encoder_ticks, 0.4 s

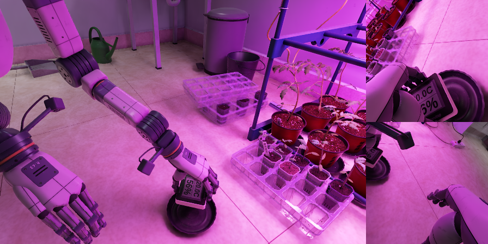R joints -10 15 -58 118 -32 -80 59, 262 -1 185, 0 0 -100, 100 0 0, 96, tips 15 -12 123, 21 106 124, 4 106 125, -13 107 122, -28 104 102. L joints -4 12 -10 80 -9 -41 33, 411 220 69, 0 0 -100, -97 -24 0, 75, tips 15 -3 125, 21 -92 126, 4 -93 125, -13 -93 121, -27 -90 109. Torso joints 18. Camera 544 -114 558, -36 73 -58, 89 45 1
1932,2218,1392,3389,1682,1136,2715,96,15,-12,123,21,106,124,4,106,125,-13,107,122,-28,104,102,2006,2187,1931,2955,1950,1583,2427,75,15,-3,125,21,-92,126,4,-93,125,-13,-93,121,-27,-90,109,18

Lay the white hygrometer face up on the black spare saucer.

1932,2218,1392,3389,1682,1136,2715,96,15,-12,123,21,106,124,4,106,125,-13,107,122,-28,104,102,2031,2164,1865,2864,1805,1667,2594,60,14,-24,124,21,-81,127,4,-88,125,-12,-88,121,-27,-91,109,18
